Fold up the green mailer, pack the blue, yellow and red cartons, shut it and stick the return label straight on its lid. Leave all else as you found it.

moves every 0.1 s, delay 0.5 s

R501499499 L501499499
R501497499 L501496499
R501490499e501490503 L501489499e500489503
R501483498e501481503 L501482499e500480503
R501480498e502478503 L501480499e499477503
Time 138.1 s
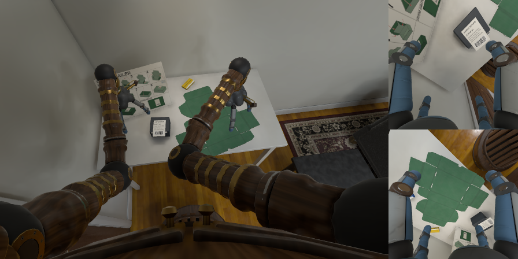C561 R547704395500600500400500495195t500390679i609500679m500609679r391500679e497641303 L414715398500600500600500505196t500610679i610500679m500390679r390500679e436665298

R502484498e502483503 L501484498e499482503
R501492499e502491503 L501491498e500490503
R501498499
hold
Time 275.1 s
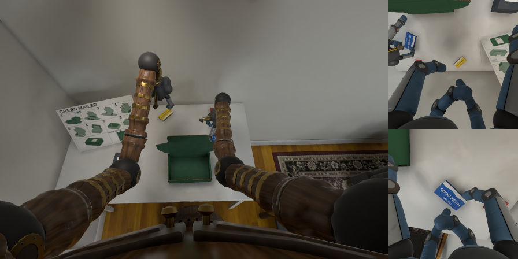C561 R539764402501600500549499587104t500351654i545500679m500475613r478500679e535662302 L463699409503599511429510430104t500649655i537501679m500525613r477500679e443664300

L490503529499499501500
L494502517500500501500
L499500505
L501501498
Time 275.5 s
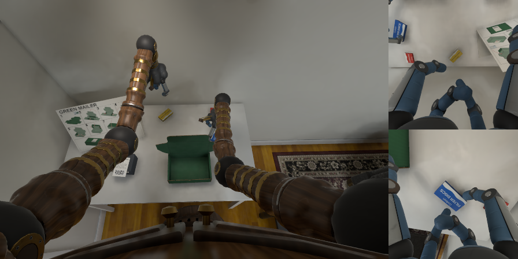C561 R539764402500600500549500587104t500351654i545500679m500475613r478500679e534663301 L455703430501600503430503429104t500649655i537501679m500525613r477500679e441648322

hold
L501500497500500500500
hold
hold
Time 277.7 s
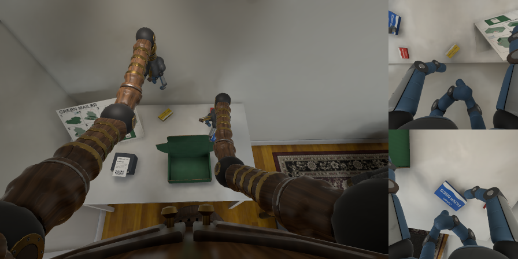C561 R539764402500600500549500587107t500348651i550500679m500475613r469500679e535663301 L451704441500600500430500429104t500649655i537501679m500525613r477500679e442634336

R508529497
R507530497r496500500 L500499499
R504524498r495500500
R502519498r495500500
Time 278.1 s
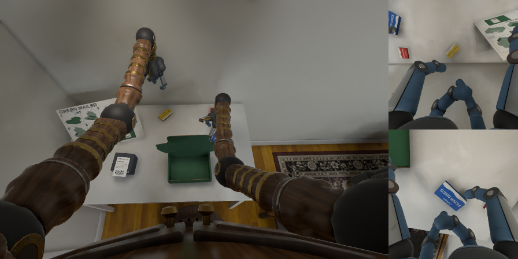C561 R539764402500600500549500587107t500348651i550500679m500475613r465500679e535663301 L451704441500600500430500429104t500649655i537501679m500525613r477500679e442634336

R501514498r495500500
R500507498r494500501
Rr494500501
hold
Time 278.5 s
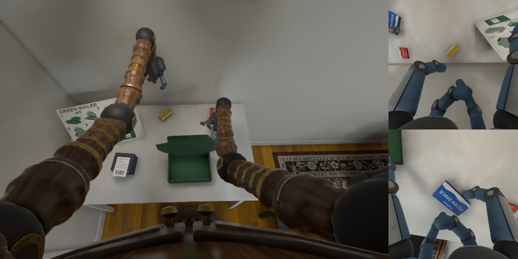C561 R542775401500600500549500587107t500348651i550500679m500475613r460500678e537661306 L451704441500600500430500429104t500649655i537501679m500525613r477500679e441633336

hold
hold
hold
Ri497500501r503500501
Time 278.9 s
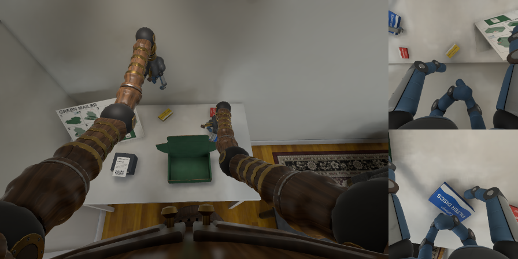C561 R542781401500600500549500587107t500348651i550500679m500475613r454500679e539660309 L451704441500600500430500429104t500649655i537501679m500525613r477500679e441634336

hold
Ri497500501
Ri497500501r503500501
Ri496500501r504500501
Ri496500500r504500500
Ri495500500r506500499
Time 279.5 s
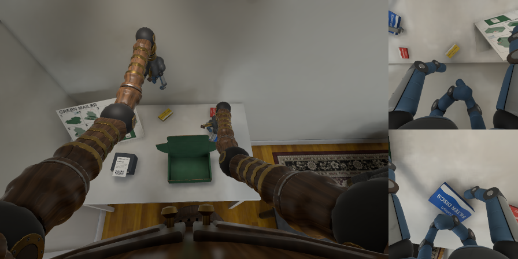C561 R542781401500600500549500587107t500348651i548500680m500475613r453500680e539660309 L451704441500600500430500429104t500649655i537501679m500525613r477500679e441633336

Ri494500499r506500499
Ri494500499r506500499
Ri494500499r505500499
Ri494500499r505500499
Ri494500499r505500499
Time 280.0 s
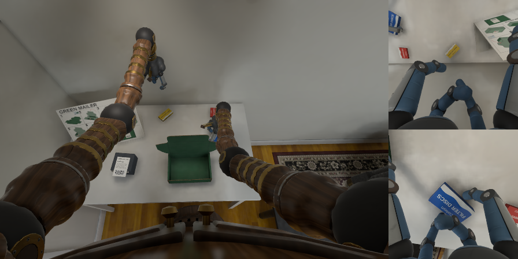C561 R542781401500600500549500587107t500348651i544500681m500475613r457500681e539660309 L451704441500600500430500429104t500649655i537501679m500525613r477500679e441633336

R500496499i494500499
R500484499i493500498r505501499
R503470499i492500497r506501499
R513460501503500500500
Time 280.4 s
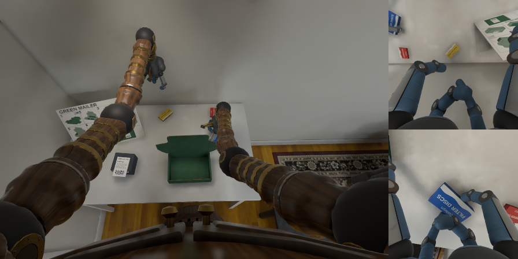C561 R542781401500600500549500587107t500348651i538500680m500475613r463500680e539660309 L451704441500600500430500429104t500649655i537501679m500525613r477500679e441633336

R525457504506501500500i492501497r508500497
R536457506508502500500e506509483
R542460504510501500500
R536468488509496499500
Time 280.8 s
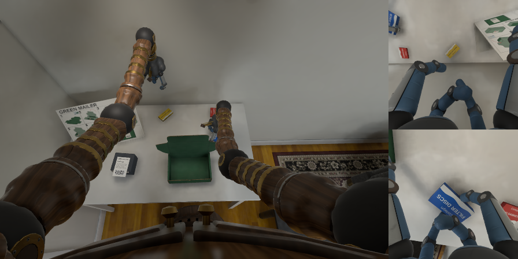C561 R543775401500600500549500587107t500348651i536500680m500475613r463500681e537662304 L451705441500600500430500429104t500649655i537501679m500525613r477500679e441633336

R528477470507490497500
R519483461505487496500
R512489457503486496500
R508493456502486496500
